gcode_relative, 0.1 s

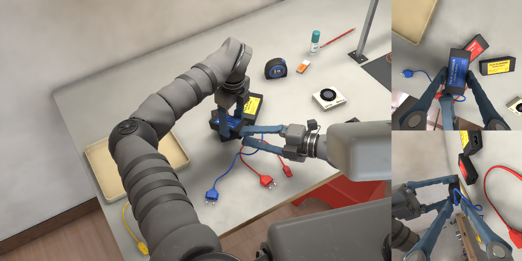R 548 50 96, 56 80 -22, -18 -14 -97, 20. L 607 77 88, 1 2 -100, 64 -77 -1, 49. Camera -135 261 1010, 63 -7 -78, -19 -98 -7

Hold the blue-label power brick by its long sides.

T1 G91 G1 X-0.1 Y0.5 Z-0.2 A0.0 B0.0 C0.0 S30.4
T2 G91 G1 X0.0 Y0.0 Z0.0 A0.0 B0.0 C0.0 S31.8
